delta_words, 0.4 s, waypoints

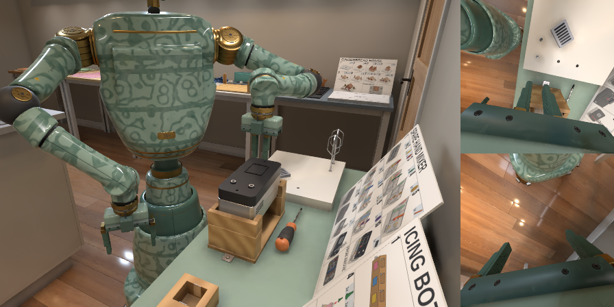R -281 566 679, 0 100 0, 96 0 29, 110. L 92 345 822, 0 100 0, 89 0 -45, 21. Base. Camera 1283, 0 38 92, 100 0 0

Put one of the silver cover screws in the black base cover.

R right 0 L right 11 down 59 away 45 tipaway 0 B500500500
